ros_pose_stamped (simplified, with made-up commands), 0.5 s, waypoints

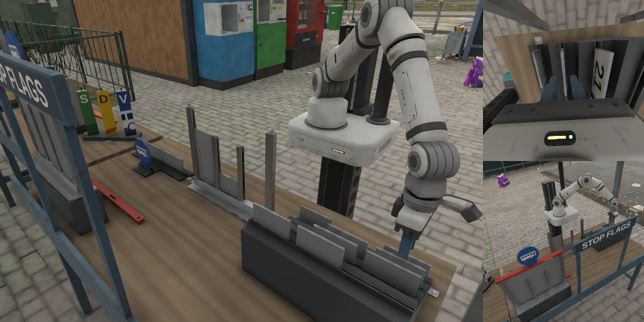R 486 440 900, 0 1 -100, 100 -1 0, 28. Base. Camera 1111 521 1415, -64 -60 -48, -67 74 -3
pose: {position: {x: 0.4856, y: 0.4400, z: 0.9003}, orientation: {x: -0.711, y: -0.703, z: -0.004, w: 0.001}}
gripper: {position: 0.0279}
base: {forward: 0.0000, left: 0.0000, turn_left: 0.000}

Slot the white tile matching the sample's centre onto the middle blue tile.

pose: {position: {x: 0.4876, y: 0.4393, z: 0.8590}, orientation: {x: -0.711, y: -0.703, z: -0.007, w: 0.002}}
base: {forward: 0.0001, left: 0.0001, turn_left: 0.000}
